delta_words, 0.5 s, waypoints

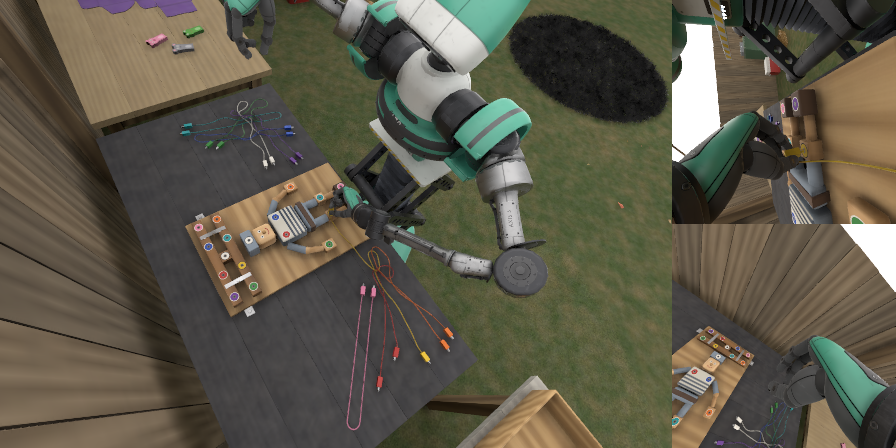R -110 415 593, 0 100 0, -84 0 -55, 8, tips 22 31 125, 21 63 125, 5 45 116, -9 32 67, -20 34 61. L 94 866 511, -69 71 16, -24 -1 -97, 2, tips 22 -34 125, 21 -58 126, 5 -45 116, -9 -33 67, -20 -34 60. Base. Camera 928, 11 88 46, 99 -12 0

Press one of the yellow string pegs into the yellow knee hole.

R right 0 open 1t500500500i500500500m500500500r500500500l501500501 L right 3 down 5 close 2t500495499i500504499m500500500r500500501l501500500
